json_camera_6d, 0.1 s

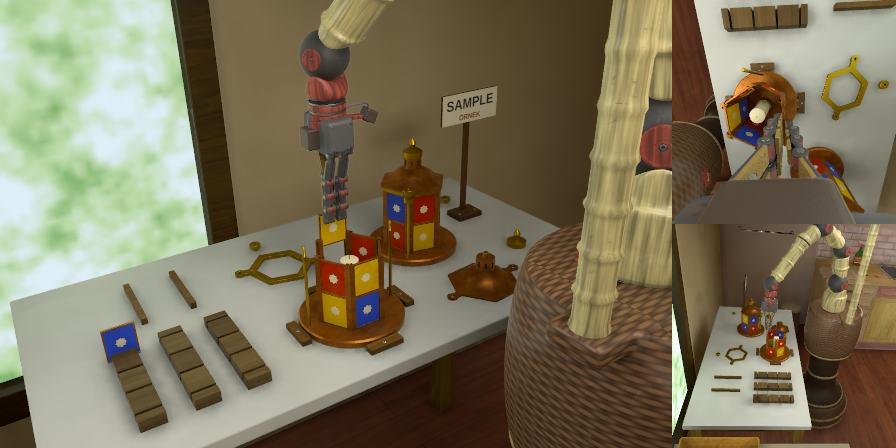R -6 -24 1124, 4 90 44, -50 -36 79, 3. Base. Camera 1444, -5 -90 -43
{"arm": {"position": [-0.006, -0.024, 1.124], "rotation": [-0.868, 0.253, -0.428, -0.495, -0.362, 0.790], "gripper": 0.003}, "base": [0.000, 0.000, 0.000]}

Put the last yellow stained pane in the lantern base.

{"arm": {"position": [-0.005, 0.003, 1.136], "rotation": [-0.868, 0.253, -0.428, -0.495, -0.364, 0.789], "gripper": 0.000}, "base": [0.000, 0.000, 0.000]}
